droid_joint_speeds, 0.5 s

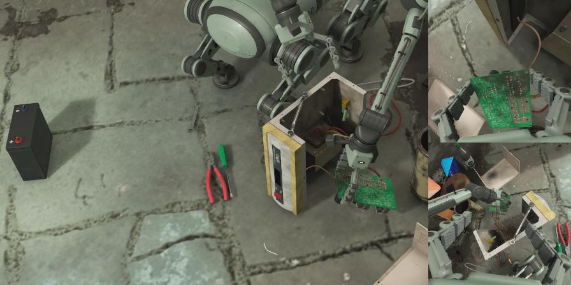R joints 46 -11 -86 94 -149 70 66, 332 347 418, 17 58 -80, 59 -71 -39, 116. L joints -12 47 -10 72 68 -42 -68, 399 486 123, 31 -15 -94, -75 -65 -14, 110. Torso joints 24. Camera 1375 1085 1668, -44 -49 -76, -65 75 -11

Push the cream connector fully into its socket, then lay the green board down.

[0.00, 0.00, 0.00, 0.00, 0.00, 0.00, 0.00, 0.00, 0.43, -0.21, -0.30, -0.35, -0.69, -0.34, 0.68, 0.13, 0.000]
